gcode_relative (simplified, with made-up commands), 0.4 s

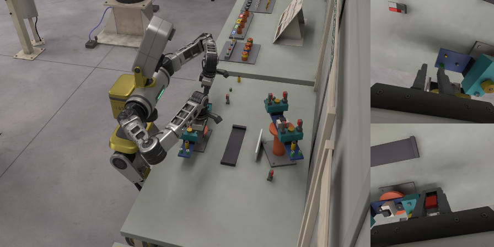R 359 -178 1028, 0 -1 -100, 5 -100 1, 21. L 275 210 981, -15 -1 -99, 3 -100 0, 24. Base. Camera 743 -1414 2206, -26 72 -64, 95 30 -5

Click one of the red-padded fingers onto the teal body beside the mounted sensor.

T1 G91 G1 X-86.8 Y56.5 Z5.2 A0.3 B0.2 C-2.0 S0.0
T2 G91 G1 X33.9 Y103.4 Z-10.6 A-0.1 B-2.7 C13.3 S35.8
